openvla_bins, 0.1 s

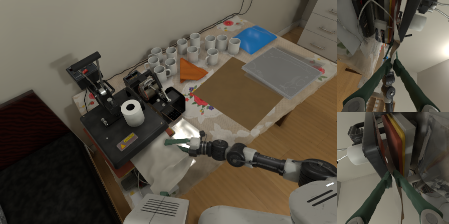R -4 155 976, -94 -7 32, 20 66 72, 1. L -17 344 817, 10 -76 64, -18 -64 -74, 1. Camera 1779, -11 -59 -80

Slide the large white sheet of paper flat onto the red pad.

128 128 128 128 128 128 1 128 128 128 128 129 129 0
